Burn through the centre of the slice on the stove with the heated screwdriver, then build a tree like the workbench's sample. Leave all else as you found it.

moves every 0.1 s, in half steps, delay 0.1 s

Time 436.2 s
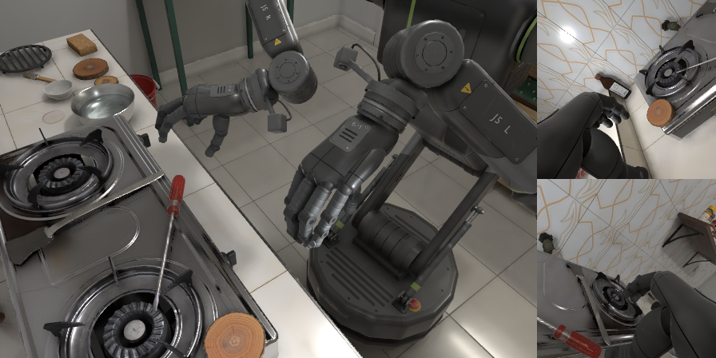C546 R462619390450587498413450498070t515504624i524587626m506590625r490540566l479539560e489554460 L517604335499597476585514551069t515495624i521412626m504410625r488410622l472405607e601600335

Rt500506500i500496500m500494500 L504546524468522500500t500487500i500512500m500512500r500512500l500514502
Rt500504500i500497500m500495500 L504546524468522500500t500489500i500512500m500512500r500512500l500512500
Rt500503500m500497500 L504546524466522500500t500491500i500512500m500512500r500512500l500510499
Ri500497500m500498500 L504546524468520500500t500492500i500506500m500505500r500505500l500510500
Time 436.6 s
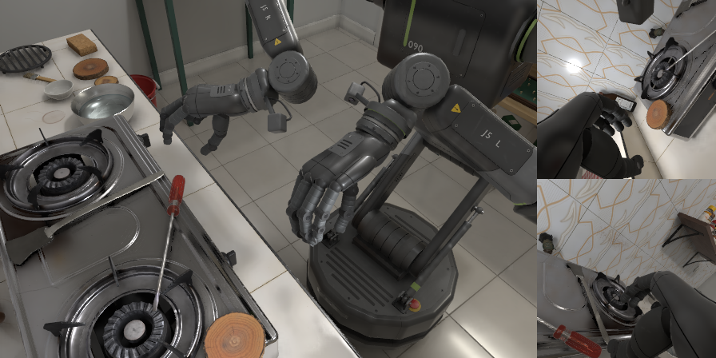C546 R462619390450587498413450498052t515513624i524579626m506580625r490540566l479539560e489554460 L517615339492587452592525529036t515479624i521428626m504427625r488427622l473423609e608607335

Rt501515498i499492499m500493498r500500498l500501498 L502546524468520500500t500498500i500505500m500505500r500505500l500505500
Rt500502500i500499500m500499500r500499500l500500499 L498546528468522502500t500497500i500502500l500504500
Ri500502500r500500501 L496546530468522500500t500497499i500504499
Rr500500501l500500501 L490546534468520500500t501487497i500507498m500504499
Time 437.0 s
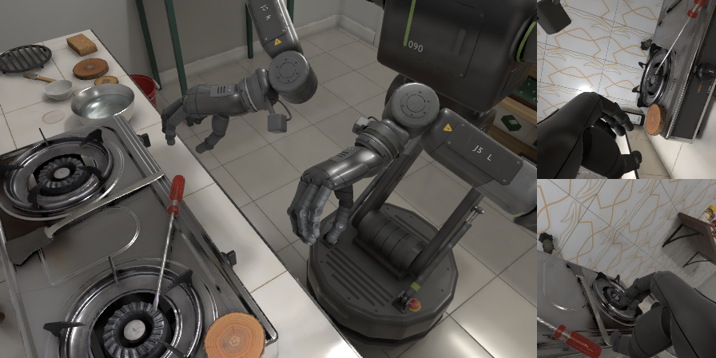C546 R462619390450587498413450498043t515518624i523576625m506577625r490540566l478539559e489554460 L517625344483573434595529508027t515475624i521433625m504432625r488432622l472429609e613613336

Rt500497500 L484548538466520500500t500498500i500501500m500501500e500522508
L480548542468522500500t500502501i500497501
L478548542468522500500
L478548542468522500500m500499500
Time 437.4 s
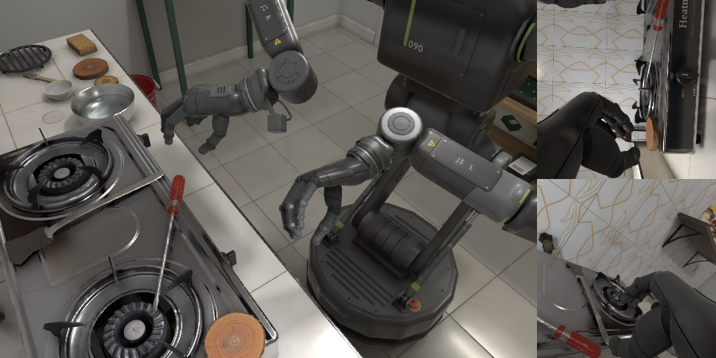C546 R462619391450587498413450498048t515515624i524578625m506578625r490540566l478539560e489554460 L512634351472556422595528487024t515472624i521433626m504433625r488432622l472430609e612618338

L478548542466522500500
L478546540466522500500
L478546542468522500500
L478548540468522500500e486520516
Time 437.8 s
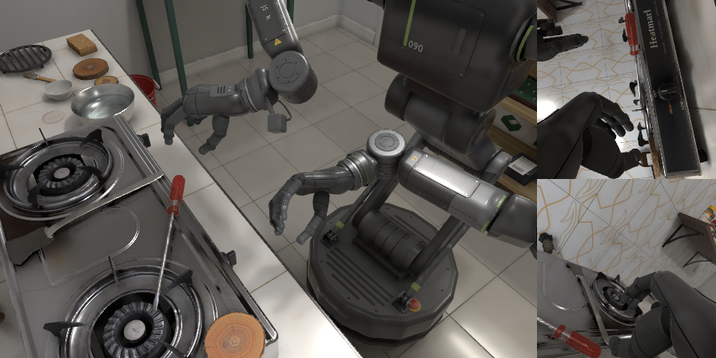C546 R462619391450587498413450498048t515515624i524578625m506578625r490540566l478539560e489554460 L507644359459536416591522465025t515473624i521433626m504433625r488432622l472430609e609624342

R502502502 L476548538468522502500e484516516
R500518502500500502500 L474548534468522502500e484516516
R500534500 L472550528468520500500e482516516
R500544500 L470552516468520500500
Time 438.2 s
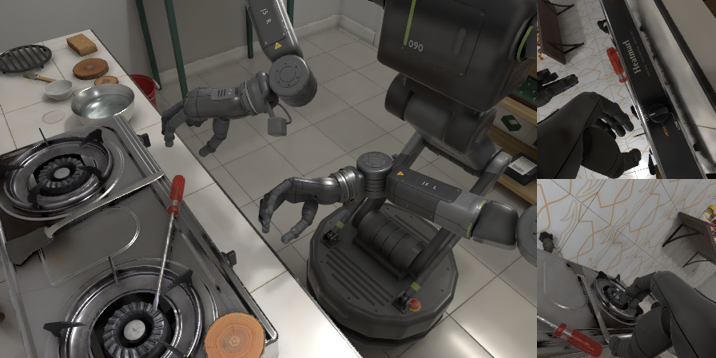C546 R461623391450586499414450497048t515515624i524578625m506578625r490540566l478539560e489556459 L500654366446516417584512447025t515473624i521433626m504433625r488432622l472430609e606628346

R502544502 L468548506472520500500
R502546502 L470544498476518500500
R502542502 L474536496480514500500
R500526502 L486520496488508500500
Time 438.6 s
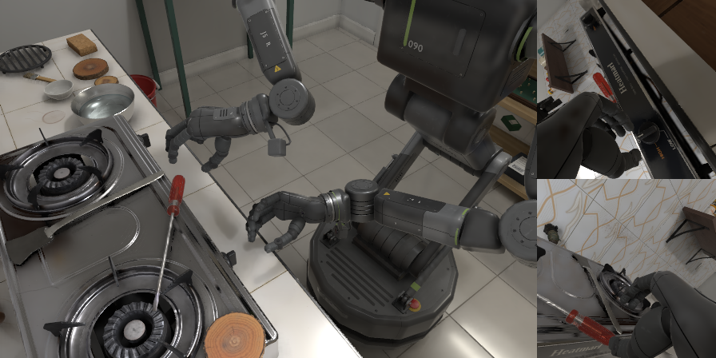C546 R461632390450586499414450497048t515515624i524578625m506578625r490540566l478539560e488561457 L494663367437502423578502437025t515473624i521433626m504433625r488432622l472430609e603630348

hold
L500496500
hold
R500500502 L498496500
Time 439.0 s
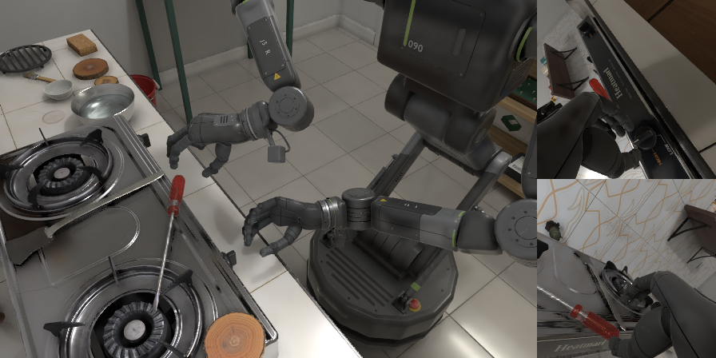C546 R461634391450586498414450498048t515515624i524578625m506578625r490540566l478539560e488564456 L493664367435499424576500435025t515473624i521433626m504433625r488432622l472430609e602630349

R492514500 L490498494
R484530500e488538504 L478498486
R478544500 L470498480
R474548502 L466498480e476490504
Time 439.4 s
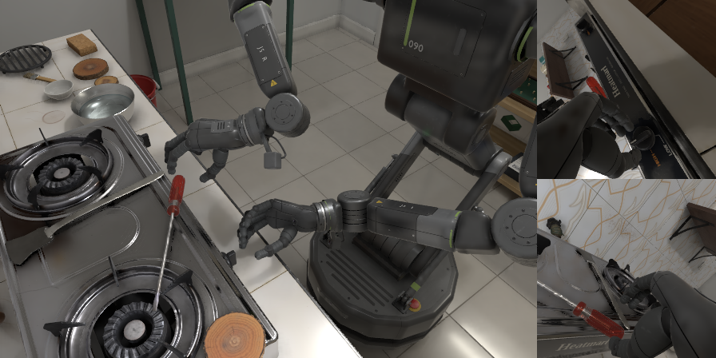C546 R459639390450587499414450497048t515515624i524578625m506578625r490540566l478539560e487567456 L489664364435499424576500435025t515473624i521433626m504433625r488432622l472430609e601630349

R478542502 L468500482502500500500e476490504
R482534500500500500500e496534498 L474498484t500497500i500504500m500503500r500503500l500503500
R486526500e494532504 L486498490t500495500i500506500m500505500r500505500l500505500
R490518502e498522498 Lt500495500i500506500m500505500r500505500l500505500
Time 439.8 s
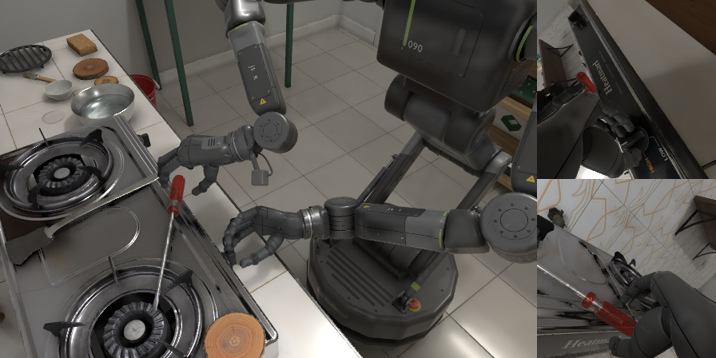C546 R454648390450587499413450498048t515515624i524578625m506578625r490540566l478539560e485575456 L483664360435500424576500435022t515472624i521435626m504434625r488434622l472431609e596628350

R496508502 Lt500495500i500506500m500505500r500505500l500505500
R500500500 Lt500496500i500506500m500505500r500505500l500505500
Lt500496500i500506500m500505500r500505500l500505500
Rt500506500i500494500m500494500 Lt499496500i500501499m500505500r500505500l500505500
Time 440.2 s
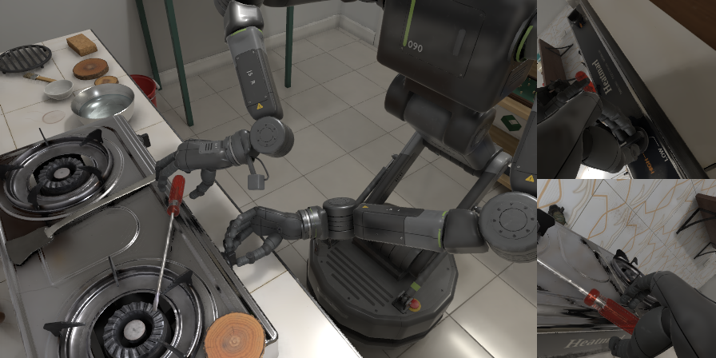C546 R453650390450587499413450498048t515515624i524578625m506578625r490540566l478539560e485578456 L483664360435500424576500435010t516466625i521441626m504440626r488440622l472438609e596628350

Rt500512500i500489500m500489500 Lt499495500m500500499r500505500l500505500
Rt500512500i500488500m500488500 Lt500493498i500507498m500502499r500507500l500507500
Rt500510500i500495500m500493500 Lt502480492i499515496m500506497
Rt500503500i500495500m500495500 Lt504469484i499522491m500511495
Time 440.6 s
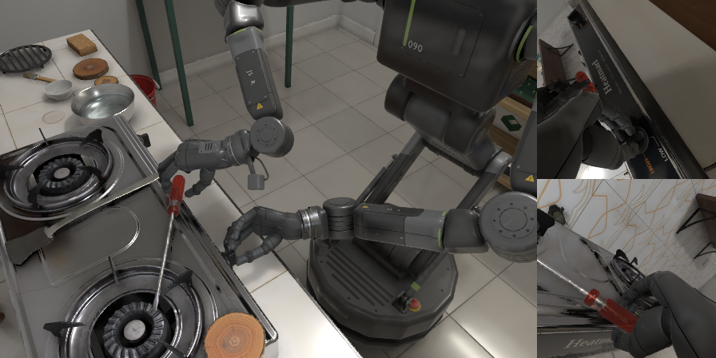C546 R453650390450587499413450498024t515528624i524567626m506566625r490540566l478539560e485578456 L483664360435500424576500435006t515463624i521442626m504441626r488448622l472446609e596628350

Rt500503500i500496500m500496500 Lt505467483i498523490m501511495
Rt500505499i500496499m500496499 Lt504466483i497523490m501512495r500501500l500501500
Rt502519494i499491497m500491496r500500497l501500498 Lt503466482i494522490m501510496
Rt503530488i498486495m500487493
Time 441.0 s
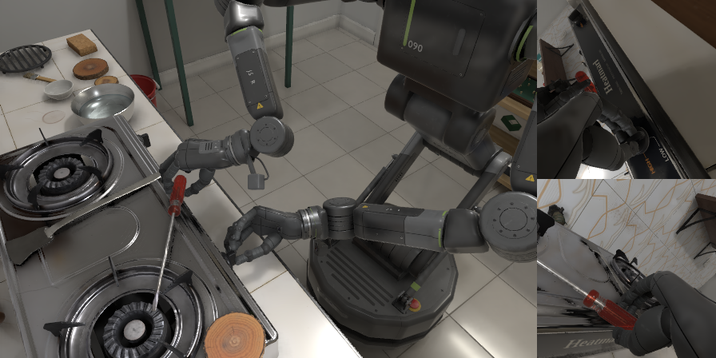C546 R453650390450587499413450498019t515530624i524564625m506563625r490540566l478539559e485578456 L483664360435500424576501435005t515462624i520443626m504442625r488450622l472448609e596628350

Rt503525490i498488496m500489495r500500497l501500497
Rt502524491i498487496m499488495r500500497
Rt502521492i498488496r500500497l501500498
Rt502520493i498489497m499489496r500500497l501500498
Rt502518494i499490497m500490496r500500497l500500498
